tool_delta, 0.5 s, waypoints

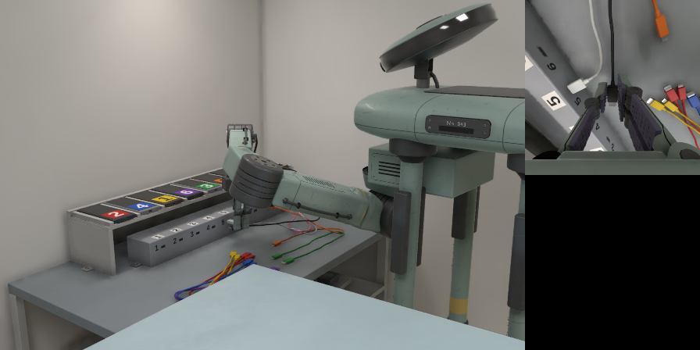R -73 507 1548, -4 100 8, 42 8 -90, 15. Base. Camera 570, 0 23 97, 100 2 0

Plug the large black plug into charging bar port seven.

R544474464499503543485 B500500500
